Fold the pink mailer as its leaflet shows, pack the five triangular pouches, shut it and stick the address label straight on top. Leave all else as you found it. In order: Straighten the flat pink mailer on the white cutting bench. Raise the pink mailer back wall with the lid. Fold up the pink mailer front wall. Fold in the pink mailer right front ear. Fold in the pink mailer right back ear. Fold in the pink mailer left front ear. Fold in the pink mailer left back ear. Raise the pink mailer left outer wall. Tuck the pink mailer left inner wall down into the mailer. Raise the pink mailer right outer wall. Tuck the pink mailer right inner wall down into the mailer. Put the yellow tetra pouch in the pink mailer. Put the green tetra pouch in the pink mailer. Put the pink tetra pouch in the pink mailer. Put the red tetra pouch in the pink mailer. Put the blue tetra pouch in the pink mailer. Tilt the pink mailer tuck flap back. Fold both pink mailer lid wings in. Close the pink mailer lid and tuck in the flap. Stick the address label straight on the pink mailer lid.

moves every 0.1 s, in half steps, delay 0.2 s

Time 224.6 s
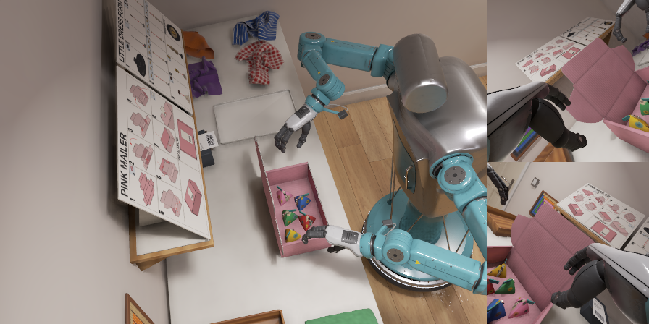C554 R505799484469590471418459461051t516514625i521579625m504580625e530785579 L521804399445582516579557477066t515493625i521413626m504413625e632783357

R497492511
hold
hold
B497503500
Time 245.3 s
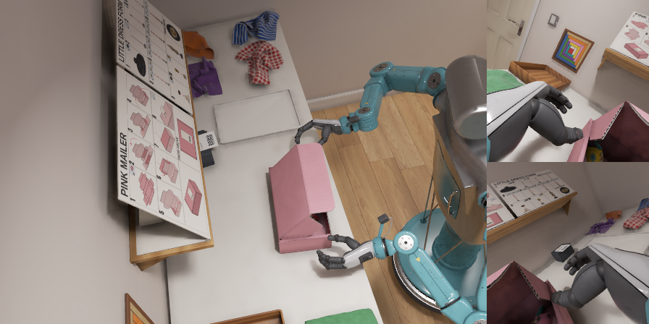C554 R518825504435533431427498568055t515512625i521582626m504582625e598830578 L526824404427535559563501578048t515484624i521421625m504421625e621829345

R459504525528454504500 L471390510450526486500
R458510511534454510500i500501500m500502500 L470380527440526485500
R459512501536454513500 L473386537440526485500
R461510498533460513500 L481416558451522488500
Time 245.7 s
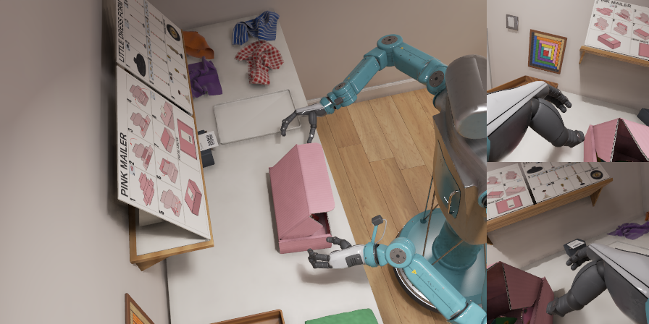C554 R511825512462547420408490538080t515499625i521594625m504594625e603809592 L521807400448560561581512557052t515486624i521419625m504420625e619807336

R466508497528466511500 L485448576462516490500
R469508495525468511500 L487464583468512493500
R470508497525470511500e461472481 L486466585471512494500
R470508497527470510500e463492478 L487468583471512494500e431446572
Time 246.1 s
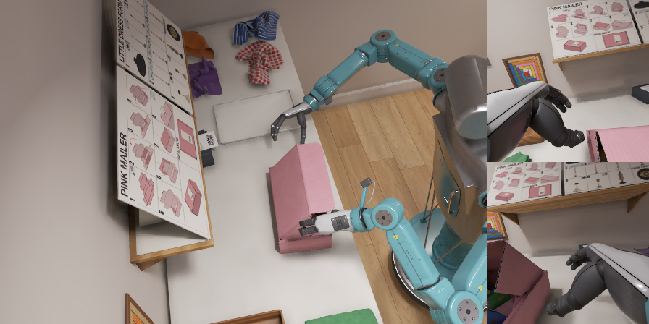C554 R504828511480563425403477507080t515499625i521594626m504594625e596801590 L518792412462582543590521538052t515486624i521419625m504420625e597796346

R472510496528470511500 L486470585471512494500e440442575
R470514492531462512500 L482478602471512494500e442446593
R462514490537456515500 L478492623473512493500e442452614
R459516490540452516500 L472504633475510494500e449460626
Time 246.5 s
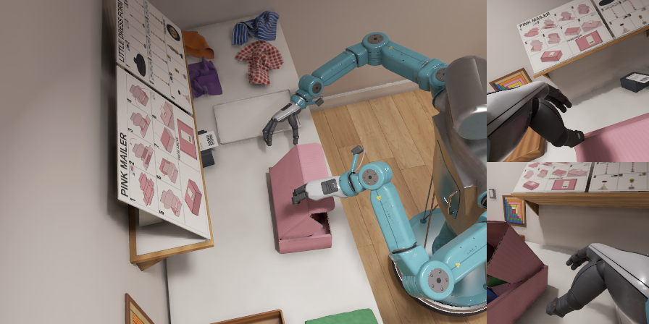C554 R498830511491575435406472480080t515499625i521594626m504594625e588799585 L515786430469591527594524525052t515486624i521419625m504420625e582785362

R461516489540452516500 L472510636479510496500e461466630
R461516486540452516500 L472512636479510496500
R461520481537456515500 L475512629480508498500e489470637
R462534455524472509500 L483508585488506500500e500476589
